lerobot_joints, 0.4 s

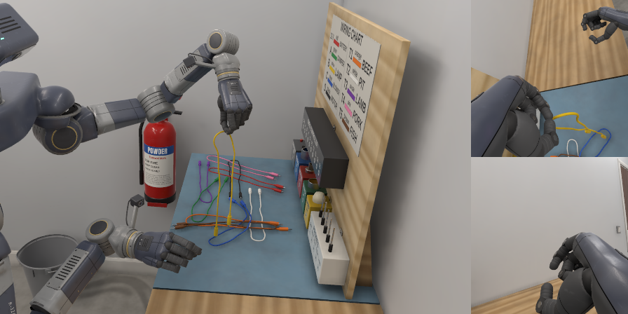R joints 25 20 -86 110 104 88 -70, 491 -71 189, 93 3 -37, 29 -67 68, 11, tips 17 29 106, 18 66 108, 6 43 74, -10 40 66, -21 39 60. L joints 40 98 -45 62 96 -109 -33, 526 235 362, -4 10 -99, -43 90 10, 0, tips 17 -39 107, 19 -52 108, 7 -45 63, -10 -43 56, -22 -42 51. Torso joints 562. Base. Camera 549 -851 786, 0 91 -41, 100 3 7
{"right_j1.pos": 25.1, "right_j2.pos": 19.6, "right_j3.pos": -85.6, "right_j4.pos": 109.7, "right_j5.pos": 104.5, "right_j6.pos": 87.7, "right_j7.pos": -70.2, "right_grip.pos": 11, "right_thumb_x.pos": 17.2, "right_thumb_y.pos": 28.6, "right_thumb_z.pos": 106.4, "right_index_x.pos": 17.5, "right_index_y.pos": 65.7, "right_index_z.pos": 107.9, "right_middle_x.pos": 6.5, "right_middle_y.pos": 43.4, "right_middle_z.pos": 74.0, "right_ring_x.pos": -9.6, "right_ring_y.pos": 40.1, "right_ring_z.pos": 66.2, "right_little_x.pos": -21.4, "right_little_y.pos": 39.2, "right_little_z.pos": 59.9, "left_j1.pos": 39.9, "left_j2.pos": 98.0, "left_j3.pos": -44.5, "left_j4.pos": 62.3, "left_j5.pos": 96.2, "left_j6.pos": -109.0, "left_j7.pos": -33.2, "left_grip.pos": 0, "left_thumb_x.pos": 17.0, "left_thumb_y.pos": -39.4, "left_thumb_z.pos": 107.4, "left_index_x.pos": 19.1, "left_index_y.pos": -51.7, "left_index_z.pos": 107.9, "left_middle_x.pos": 6.6, "left_middle_y.pos": -44.9, "left_middle_z.pos": 62.5, "left_ring_x.pos": -10.0, "left_ring_y.pos": -42.8, "left_ring_z.pos": 55.7, "left_little_x.pos": -21.9, "left_little_y.pos": -41.9, "left_little_z.pos": 50.8, "t1.pos": 562.1, "forward.pos": 0.0, "left.pos": 0.0, "turn_left.pos": 0.0}

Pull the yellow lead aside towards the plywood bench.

{"right_j1.pos": 24.3, "right_j2.pos": 19.8, "right_j3.pos": -85.1, "right_j4.pos": 109.6, "right_j5.pos": 104.6, "right_j6.pos": 88.0, "right_j7.pos": -70.4, "right_grip.pos": 12, "right_thumb_x.pos": 17.2, "right_thumb_y.pos": 28.4, "right_thumb_z.pos": 106.5, "right_index_x.pos": 17.1, "right_index_y.pos": 65.5, "right_index_z.pos": 108.2, "right_middle_x.pos": 6.3, "right_middle_y.pos": 43.5, "right_middle_z.pos": 73.7, "right_ring_x.pos": -9.6, "right_ring_y.pos": 40.1, "right_ring_z.pos": 66.3, "right_little_x.pos": -21.2, "right_little_y.pos": 39.3, "right_little_z.pos": 59.9, "left_j1.pos": 40.1, "left_j2.pos": 97.9, "left_j3.pos": -44.4, "left_j4.pos": 62.2, "left_j5.pos": 96.2, "left_j6.pos": -109.0, "left_j7.pos": -33.5, "left_grip.pos": 0, "left_thumb_x.pos": 20.1, "left_thumb_y.pos": -57.3, "left_thumb_z.pos": 95.3, "left_index_x.pos": 23.1, "left_index_y.pos": -35.9, "left_index_z.pos": 96.0, "left_middle_x.pos": 6.6, "left_middle_y.pos": -44.6, "left_middle_z.pos": 63.2, "left_ring_x.pos": -9.8, "left_ring_y.pos": -43.2, "left_ring_z.pos": 55.7, "left_little_x.pos": -21.4, "left_little_y.pos": -41.2, "left_little_z.pos": 51.1, "t1.pos": 562.1, "forward.pos": -0.1, "left.pos": -73.1, "turn_left.pos": 0.1}
